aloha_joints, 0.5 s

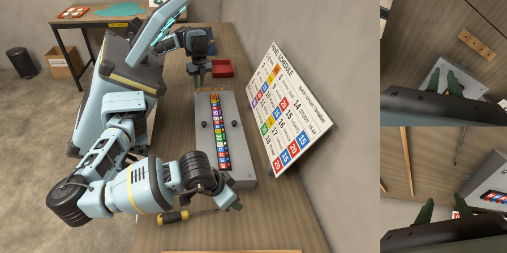R joints 117 121 -67 115 104 -74 159, 337 -594 977, 51 2 -86, -27 95 -13, 50. L joints 132 17 -75 110 104 -104 -167, 402 27 973, 0 1 -100, 99 13 0, 20. Torso joints 313. Base. Camera 160 -884 1565, 15 72 -68, 97 -23 -2
[2.296, 0.300, -1.306, 1.918, 1.818, -1.817, -2.911, 0.18, 2.047, 2.105, -1.175, 2.014, 1.809, -1.285, 2.775, 0.45, 0.313, 0.000, 0.000, 0.000]

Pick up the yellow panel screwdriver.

[2.294, 0.298, -1.299, 1.915, 1.818, -1.824, -2.912, 0.18, 2.386, 2.450, -1.579, 2.047, 1.976, -0.877, 2.542, 0.45, 0.311, 0.000, 0.000, 0.000]
